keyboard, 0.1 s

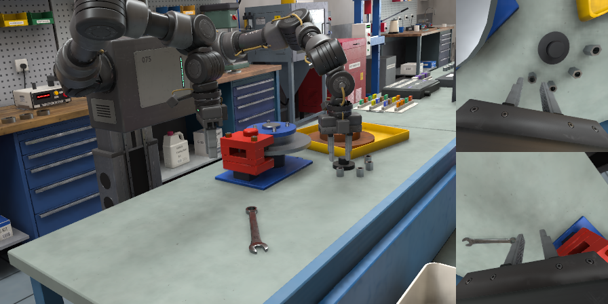R -64 318 1087, 0 100 0, -22 0 98, 32. L 289 401 1226, 0 100 0, 100 0 1, 34. Base. Camera 459, -2 29 96, 100 7 0

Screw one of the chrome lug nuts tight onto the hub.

L> f1
